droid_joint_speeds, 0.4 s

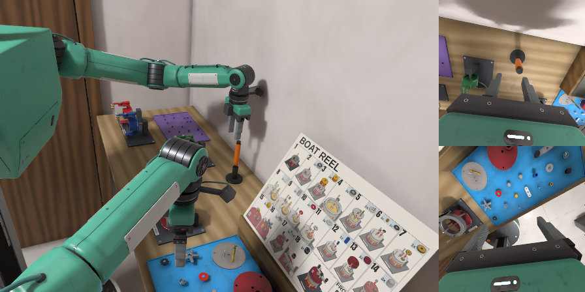R joints 69 54 -69 116 -100 98 -121, 518 -257 998, 0 0 -100, 0 -100 0, 110. L joints 68 35 -58 81 69 -105 59, 685 256 995, -1 0 -100, 36 -93 -1, 45. Torso joints 681. Base. Camera 530 -764 1536, 9 86 -50, 100 -6 8

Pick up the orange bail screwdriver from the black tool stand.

[0.00, 0.00, 0.00, 0.00, 0.00, 0.00, 0.00, 0.00, 0.04, -0.11, -0.03, -0.15, -0.05, 0.02, -0.04, 0.59, 0.000, 0.000, 0.000, 0.000]
